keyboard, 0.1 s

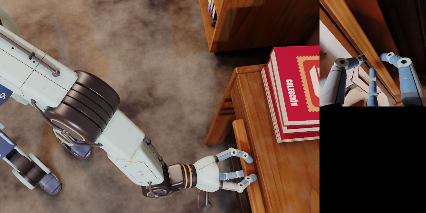R 242 935 216, 98 15 13, -19 49 85, 37, tips 0 -24 147, 24 14 147, -23 14 146. Camera 1001, 1 92 39, 100 -1 0

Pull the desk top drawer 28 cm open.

> r1 x7 thumb 0 1 0 index 4 1 0 middle 1 -1 0
